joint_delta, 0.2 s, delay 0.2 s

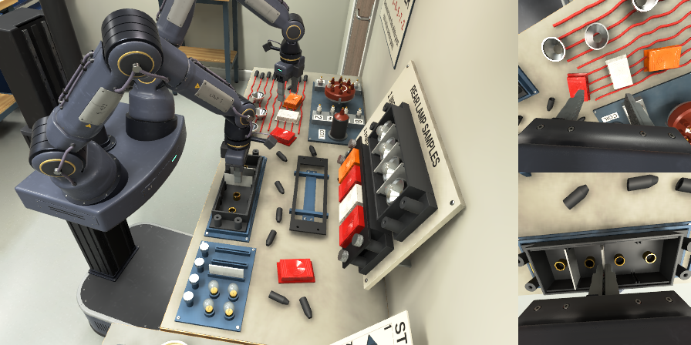R joints -29 49 6 101 -30 46 48, 400 29 65, -1 0 -100, 16 -99 0, 1. L joints 12 23 -16 95 -14 54 -39, 435 414 133, 0 0 -100, 34 94 0, 68. Torso joints 524. Base. Camera 681 -679 773, -22 71 -67, 95 31 2

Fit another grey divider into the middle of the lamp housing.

R501512494503494484504499 B500500500
